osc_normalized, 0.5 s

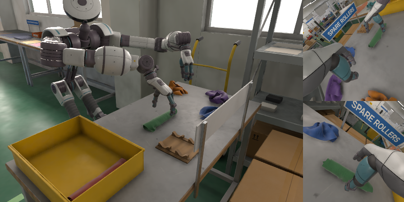R 909 -94 934, 0 0 -100, 100 -4 0, 104, tips 22 -3 154, 30 119 157, 6 123 154. L 847 228 1014, 0 0 -100, -82 57 0, 30, tips 21 -33 153, 29 -83 155, 6 -83 155. Base. Camera 1516 -961 1465, -56 71 -42, 78 62 1

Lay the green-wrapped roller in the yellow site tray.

[0.000, -0.001, -0.238, 0.000, 0.000, 0.000, -0.49, 0.002, 0.030, 0.001, -0.001, -0.042, 0.000, 0.001, -0.045, 0.000, 0.000, 0.000, 0.000, 0.000, 0.000, 0.000, 0.49, 0.000, 0.000, 0.000, 0.000, 0.000, 0.000, 0.000, 0.000, 0.000, 0.000, 0.000, 0.000]
